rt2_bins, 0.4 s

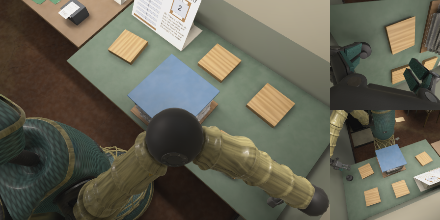R 658 -527 209, 10 32 -94, 27 90 34, 112. Base. Camera 351 -376 1160, 17 32 -93, 79 -61 -7

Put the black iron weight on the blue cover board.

0 153 101 91 80 142 118 0 128 128 128
